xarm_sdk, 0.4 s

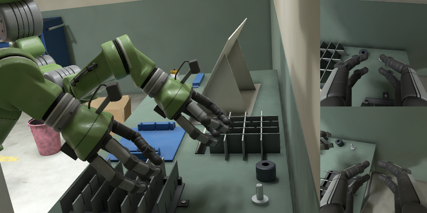R 599 -305 167, 69 16 -71, 23 -97 0, 17, tips 18 -16 146, 18 17 146, -18 17 146, -18 -17 146. L 688 -85 144, 73 5 -68, 7 -100 0, 26, tips 18 21 146, 18 -21 147, -18 -21 147, -18 20 146. Base. Camera 798 -843 469, -27 91 -32, 96 25 -12
right.set_servo_cartesian([599.0, -304.9, 166.8, 179.8, -45.0, 13.3])
right.set_gripper_position(115)
right.move_thumb(18.4, -16.4, 146.2)
right.move_index(18.4, 16.7, 146.1)
right.move_middle(-18.4, 16.7, 146.1)
right.move_ring(-18.4, -16.7, 146.1)
left.set_servo_cartesian([687.7, -85.5, 143.9, 179.9, -47.3, 4.0])
left.set_gripper_position(174)
left.move_thumb(18.4, 20.9, 146.4)
left.move_index(18.4, -20.9, 146.8)
left.move_middle(-18.4, -20.7, 146.5)
left.move_ring(-18.4, 20.5, 146.5)
base.move(0.0, 0.0, 0.0)

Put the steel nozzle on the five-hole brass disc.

right.set_servo_cartesian([599.1, -305.0, 166.4, 179.8, -45.0, 13.5])
right.set_gripper_position(117)
right.move_thumb(18.4, -16.6, 146.2)
right.move_index(18.4, 17.0, 146.2)
right.move_middle(-18.4, 17.0, 146.2)
right.move_ring(-18.4, -17.0, 146.2)
left.set_servo_cartesian([757.3, -131.2, 132.5, 179.8, -47.8, -3.3])
left.move_thumb(18.4, 21.5, 146.5)
left.move_index(18.4, -20.9, 146.2)
left.move_middle(-18.4, -21.0, 146.6)
left.move_ring(-18.4, 20.6, 146.6)
base.move(0.1, 0.0, 0.0)
